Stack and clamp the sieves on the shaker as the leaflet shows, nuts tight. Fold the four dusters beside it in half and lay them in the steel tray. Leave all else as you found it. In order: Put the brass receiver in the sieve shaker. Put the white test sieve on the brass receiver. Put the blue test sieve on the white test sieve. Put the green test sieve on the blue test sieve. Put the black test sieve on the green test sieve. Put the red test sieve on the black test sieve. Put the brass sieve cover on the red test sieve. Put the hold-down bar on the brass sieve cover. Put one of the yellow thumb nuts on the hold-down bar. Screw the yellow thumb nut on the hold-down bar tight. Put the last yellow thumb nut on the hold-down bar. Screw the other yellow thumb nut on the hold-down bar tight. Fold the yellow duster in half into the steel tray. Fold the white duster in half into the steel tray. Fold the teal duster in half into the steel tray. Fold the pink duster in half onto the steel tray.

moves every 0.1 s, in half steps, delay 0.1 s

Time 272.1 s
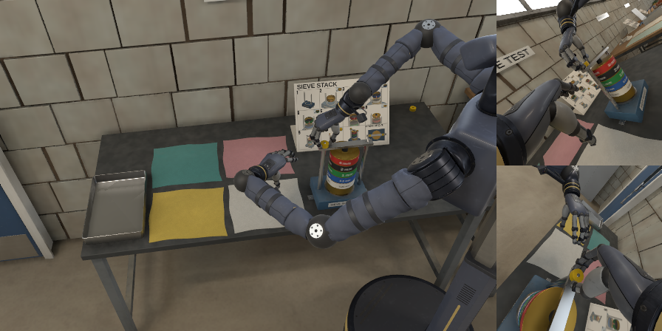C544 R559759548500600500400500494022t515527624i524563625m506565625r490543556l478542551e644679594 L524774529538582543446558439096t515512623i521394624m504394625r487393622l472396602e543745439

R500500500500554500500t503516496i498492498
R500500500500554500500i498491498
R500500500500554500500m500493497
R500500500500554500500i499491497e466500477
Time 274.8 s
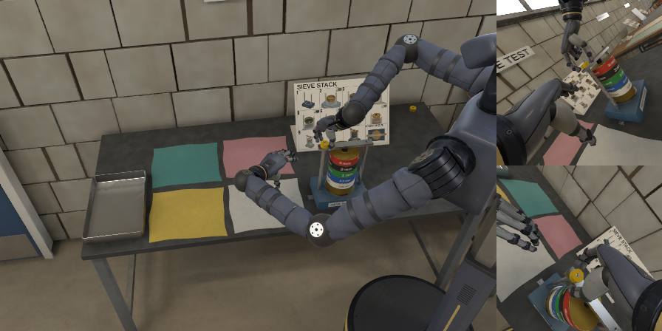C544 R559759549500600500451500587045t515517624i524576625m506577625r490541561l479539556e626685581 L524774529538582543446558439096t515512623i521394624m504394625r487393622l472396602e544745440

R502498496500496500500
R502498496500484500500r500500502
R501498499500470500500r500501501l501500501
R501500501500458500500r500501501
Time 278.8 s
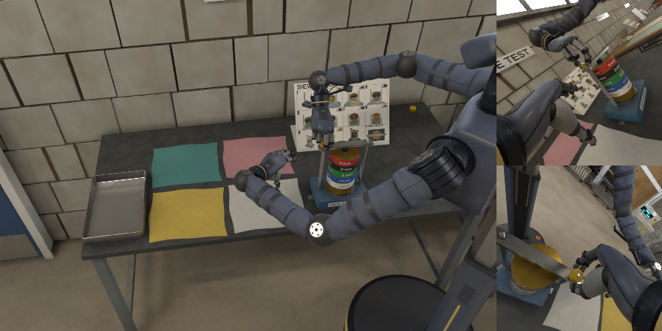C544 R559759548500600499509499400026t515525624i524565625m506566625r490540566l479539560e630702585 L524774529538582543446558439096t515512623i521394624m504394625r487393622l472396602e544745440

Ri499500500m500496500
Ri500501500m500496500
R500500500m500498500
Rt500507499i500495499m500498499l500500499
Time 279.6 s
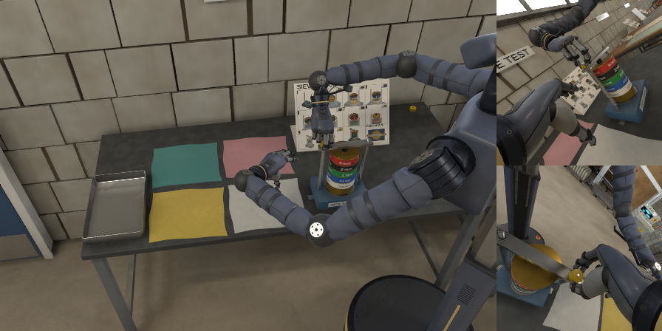C544 R559758548500600499509499400022t515525624i524563626m506563625r490540562l479539556e630702585 L524774529538582543446558439096t515512623i521394624m504394625r487393622l472396602e544745440

Rt501511497i499493498m500495498
Rr500500497
Rr500500497l500500498
Rl500500498
R500500500500508500500
R500500500500520500500r500501498l500501498
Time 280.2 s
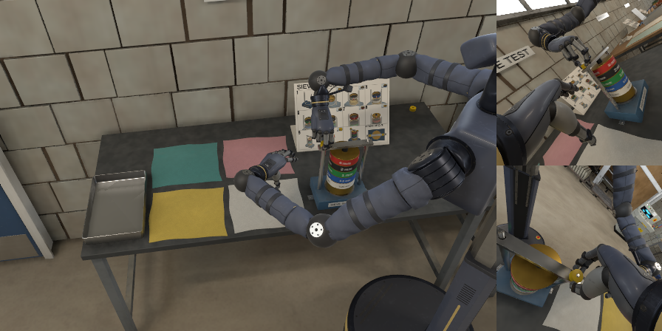C544 R559759548500600499508499400022t515525624i524562625m506563625r490540559l479540553e630702585 L524774529538582543446558439096t515512623i521394624m504394625r487393622l472396602e544745440

R500500500500530500500e524494521
R500500500500538500500
R499500501500544500500r499501499l500501499
R499500501500550500500
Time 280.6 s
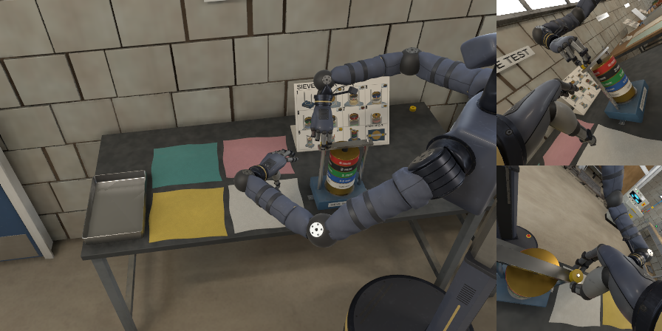C544 R559759548500600500484500401022t515525624i524562625m506563625r490541557l479541552e636701590 L524774529538582543446558439096t515512623i521394624m504394625r487393622l472396602e544745440

R500500500500554500500e535480527
R500500500500554500500r500502499
R500500500500552500500
R500500503501552501500
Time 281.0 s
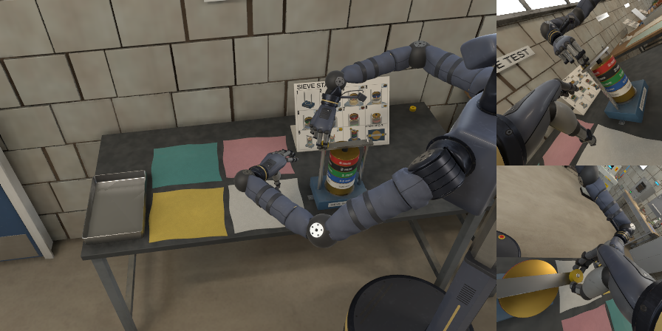C544 R559759548500600500446500416022t515525624i524562625m506563625r490542556l478542551e644697596 L524774529538582543446558439096t515512623i521394624m504394625r487393622l472396602e544745440

R500500503501554501500e516452509
R500500503500554500500
R501502501500554500500t502513497
R501502501500554500500t502511498
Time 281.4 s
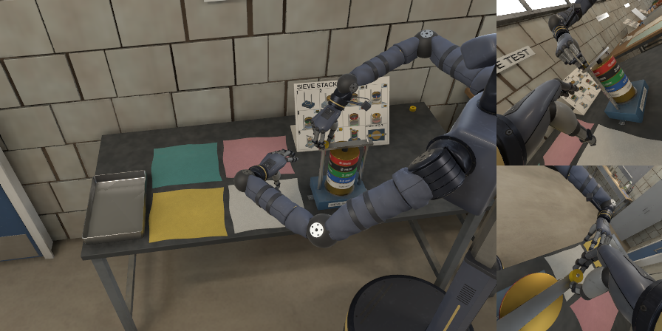C544 R559759548500600500417500444022t515525624i524562625m506563625r490543556l478542551e646685597 L524774529538582543446558439096t515512623i521394624m504394625r487393622l472396602e544745440

R501502501499554499500
R501502501499554499500t503512497
R501502501500554500500t503514497i498492498m500494498e489486491
R501502501500554500500t503515496i498492497m499493497
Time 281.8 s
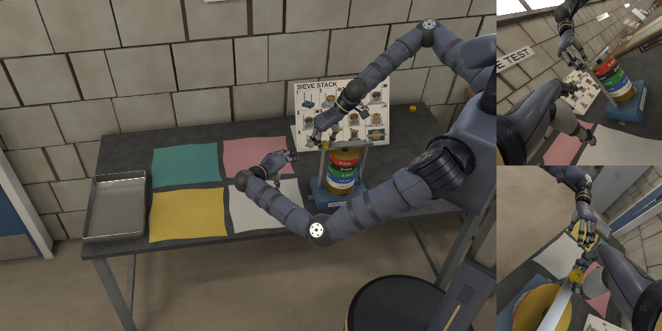C544 R559759548500600500402500481022t515526624i524562625m506563625r490543556l478542551e644678594 L524774529538582543446558439096t515512623i521394624m504394625r487393622l472396602e544745440

R500500500500554500500t503516496i498491497
R500500500500554500500
R500502500500554500500e471508483
R500502500500554500500t502510498i499493498m500496499
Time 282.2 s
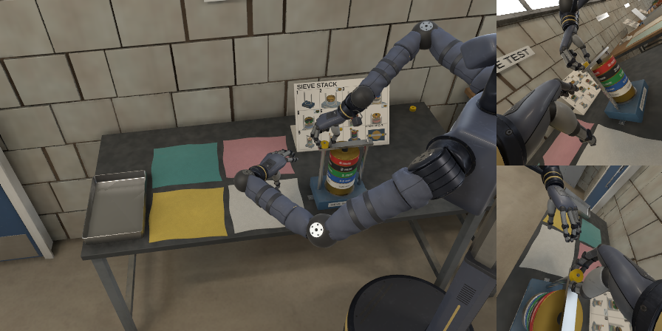C544 R559759549499600500402499522022t516526624i524563625m505563625r490543556l478542551e640680592 L524774529538582543446558439096t515512623i521394624m504394625r487393622l472396602e544745440

R501500501501554499500t501510498
R501500501500554497500t501512497i499492497m500495498e466500474
R500502500499554499500t501511498i499493498m500495498
R501502501500552500500
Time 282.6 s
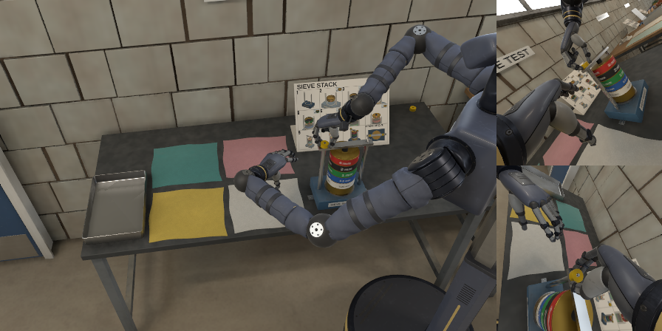C544 R559759549500600500419500559022t515525624i524562625m506563625r490543556l478542551e632681587 L524775529538582543446558439096t515512623i521394624m504394625r487393622l472396602e544745440

R501502501501548499500t502512497
R500502500501542499500t502511497
R501502499500532500500t502513497i499493498e478502479
R503502500500522500500t502515496i499492497m500494498
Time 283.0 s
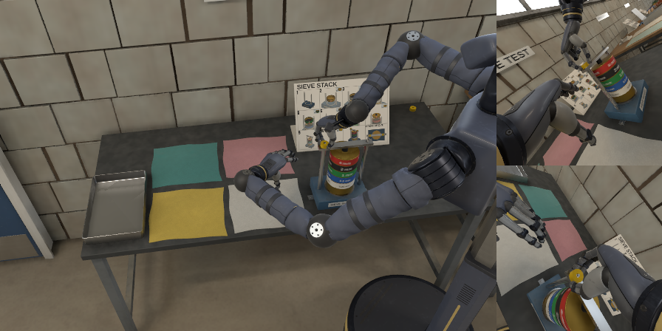C544 R559759549500600500444499583022t515525624i524562625m506563625r490543556l478542551e627683581 L524774529538582543446558439096t515512623i521394624m504394625r487393622l472396602e544745440

R501502501500512500500t502516496i498491497
hold
hold
Rt502512497i499493498m500495498
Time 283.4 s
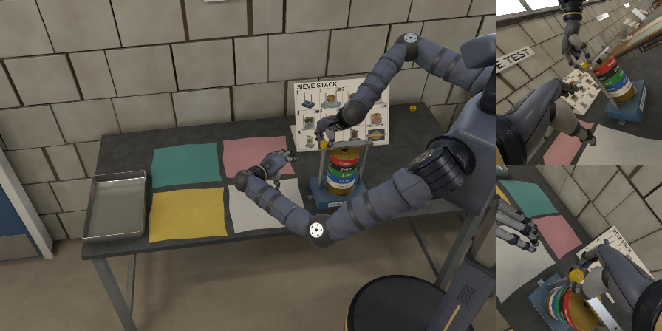C544 R559759549499600500451499587022t515526624i524562625m506563625r490543556l478542551e626683580 L524774529538582543446558439096t515512623i521394624m504394625r487393622l472396602e544745440

Rt501504499i500498499m500498499
Rt500499500i500501500m500501500
Rt500498500i500502500m500502500
Rt500497500i500503500m500504500
Rt500496500i500505500m500504500
R500500500t500491500i500514500m500512500r500498504l500499504
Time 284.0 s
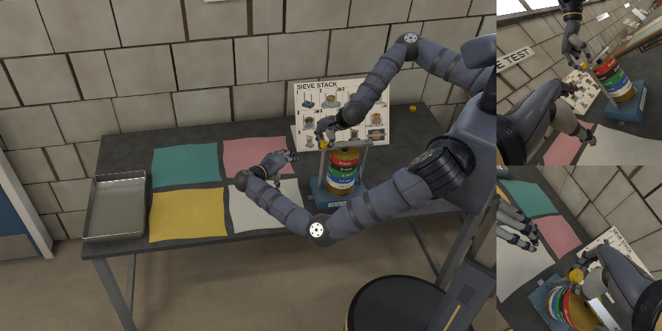C544 R559759549499600500451499587028t515522624i524565625m506567625r490543556l478542551e626683580 L524774529538582543446558439096t515512623i521394624m504394625r487393622l472396602e544745440

Rt500494500i500516500r500499503l500499503
R500500500t500497500r500498507l501498506
Ri500503500r500500504l500500503
Ri500498500r500500504l500500503
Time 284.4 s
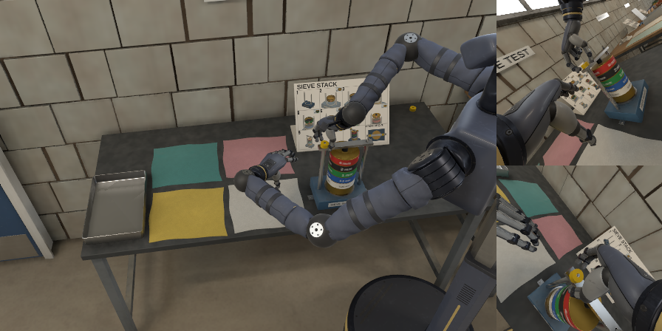C544 R559759549500600500451500587047t515517624i524580625m506577625r490541562l479540556e626683580 L524774529538582543446558439096t515512623i521394624m504394625r487393622l472396602e544745440

R500498497r500500502l500500502
R502496496500498500500r500500502
R502498496500488500500
R501500499500476500500r500500502l500500501
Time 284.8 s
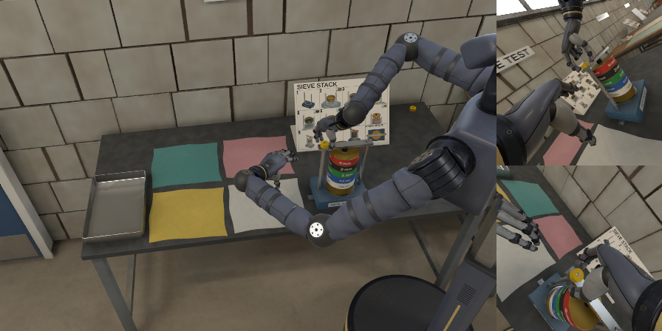C544 R559759548500600500448500585045t515517624i524577625m506577625r490541564l478540558e626683581 L524774529538582543446558439096t515512623i521394624m504394625r487393622l472396602e544745440

R501500501500462500500r500499501
R501498501500450500500r500499501
R501498501500440500500e539486532
R500500500500434500500l501499501
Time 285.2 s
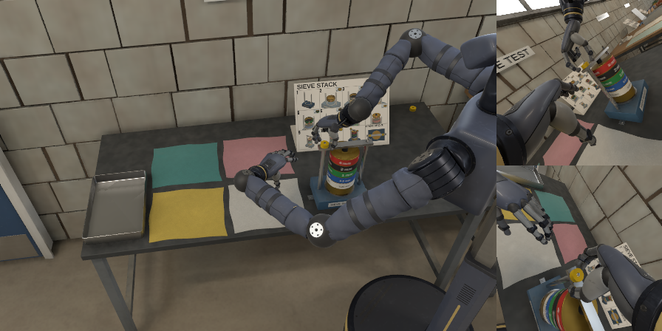C544 R559759548500600501421500561045t515517624i524577625m506577625r490540566l478540559e633681587 L524774529538582543446558439096t515512623i521394624m504394625r487393622l472396602e544745440

R500500500500430500500
R500500500499430501500e542494529
R500500500497430500500
R501500501499430499500
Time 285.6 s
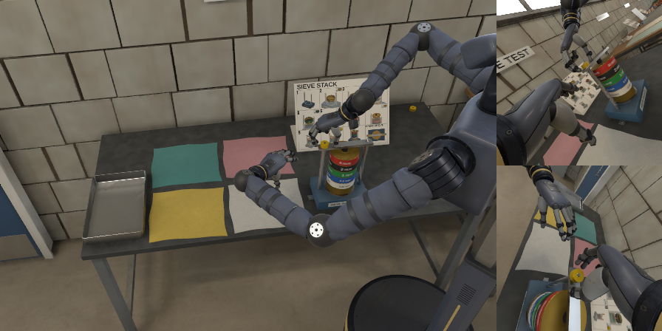C544 R559759548500600501401500511045t515517624i524577625m506577625r490540566l479539560e642679593 L524774529538582543446558439096t515512623i521394624m504394625r487393622l472396602e544745440

R500500500499436501500e521478508
R500500500499444501500
R500498500500448500500e504484499
R499498501500448500500e509522510
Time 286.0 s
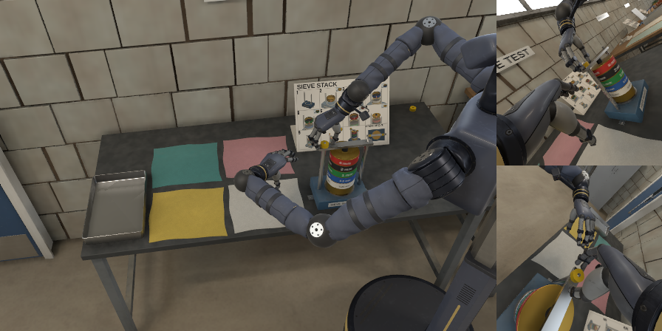C544 R559759548500600500404500471045t515517624i524577625m506577625r490540566l479539560e644676594 L524774529538582543446558439096t515512623i521394624m504394625r487393622l472396602e544745440

R499500501500448500500e514570522
R501502501500444500500e514602522
R501500501500436500500
R501502501499430501500
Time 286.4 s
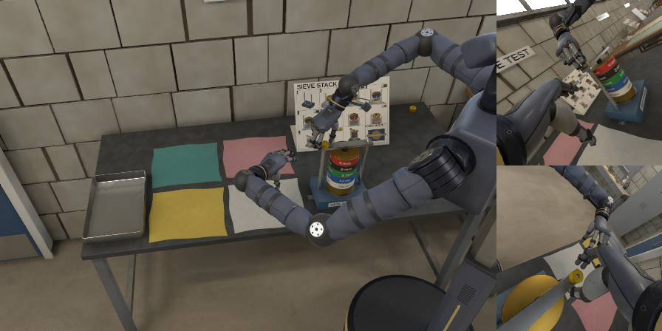C544 R559759549500600500428500430045t515517624i524577625m506577625r490540566l479539560e646693597 L524774529538582543446557438096t515512623i521394624m504394625r487393622l472396602e544744440

R500500497499428501500
R499500499500428500500
R499500499500428500500
R500500500500436500500
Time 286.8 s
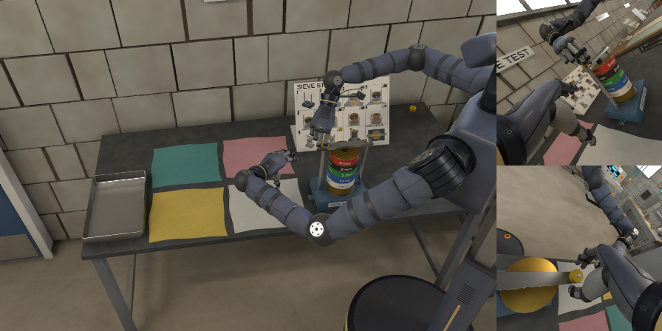C544 R559759548500600499475499403045t515517624i524577625m506577625r490540566l479539560e638702591 L524774529538582543446558439096t515512623i521394624m504394625r487393622l472396602e544744440

R500500500501446501500
R500500500501460501500e466494474
R500500500501474499500
R500498500501484499500
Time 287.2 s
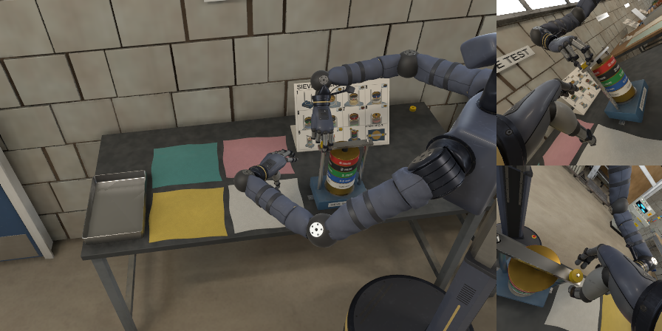C544 R559759548500600499507499400045t515517624i524577625m506577625r490540566l479539560e630702585 L524775529538582543446557439096t515512623i521394624m504394625r487393622l472396602e544745440

hold
R501500501
hold
hold
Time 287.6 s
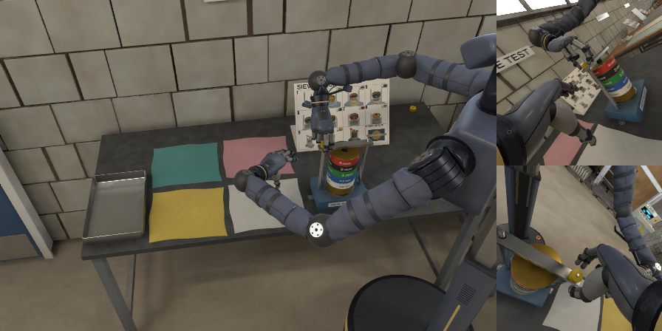C544 R559758548500600500510500400045t515517624i524577625m506577625r490540566l479539560e630702584 L524774529538582543446558439096t515512623i521394624m504394625r487393622l472396602e544745440

Rt500505500i500496500m501496500
hold
Rm500496500
Rt500503500i500496500m500496500
Rt500503500m500496500
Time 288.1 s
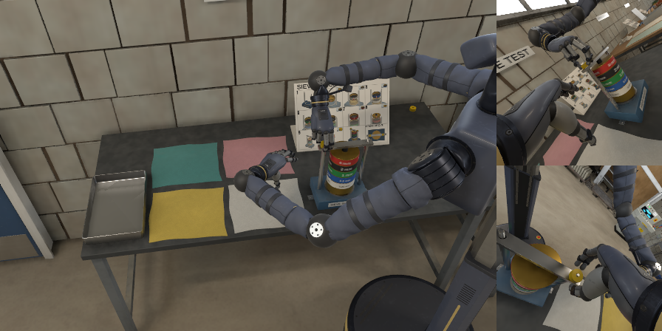C544 R559758548500600500510500400037t515521624i524573625m506573625r490540566l479539560e630702585 L524774529538582543446558439096t515512623i521394624m504394625r487393622l472396602e544745440

Rt500503500i500496500m500496500
Rt500503500i500497500m500496500
Rt500503500i500497500m500496500
Rt500503500i500497500m500496500
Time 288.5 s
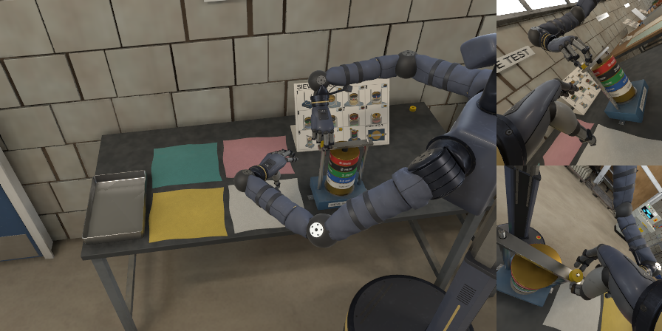C544 R559758548500600500510500400029t515525624i524569625m506568625r490540566l479539560e630702585 L524774529538582543446558439096t515512623i521394624m504394625r487393622l472396602e544745440

Rt500504500i500497500m500496500
Rt500499500i500497500m500496500
Ri500497500m500501500
Ri500496500
Rt500501500i500501500m500499500
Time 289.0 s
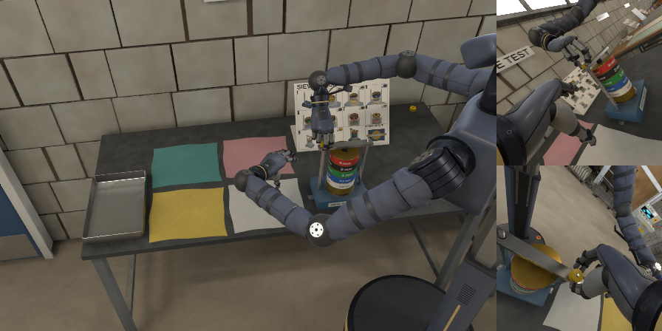C544 R559758548500600500510500400026t515524624i524565625m506565625r490540566l479539560e630702585 L524774529538582543446558439096t515512623i521394624m504394625r487393622l472396602e544745440

Rt501507499i499499500m500496499r500500499l500500499
Rt501511498i499497499m500494499r500500497l501500497
Rt501508498i499497499
Rt500508498i499496499r500500497
